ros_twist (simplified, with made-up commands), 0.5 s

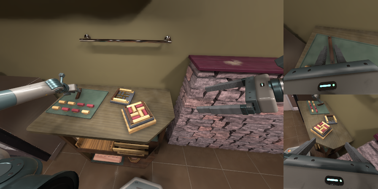R 475 -166 1098, 35 68 -65, 92 -39 8, 128. L 611 713 857, 63 33 -71, 47 -88 1, 32. Base. Camera 136 21 1368, 73 18 -66, 24 -97 0

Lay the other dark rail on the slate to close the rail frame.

right_twist: {linear: {x: 0.000, y: 0.000, z: 0.000}, angular: {x: 0.00, y: 0.00, z: 0.00}}
right_gripper: {position: 0.128}
left_twist: {linear: {x: 0.001, y: 0.001, z: -0.042}, angular: {x: 0.02, y: 0.01, z: 0.02}}
left_gripper: {position: 0.032}
cmd_vel: {linear: {x: 0.000, y: 0.000}, angular: {z: 0.000}}
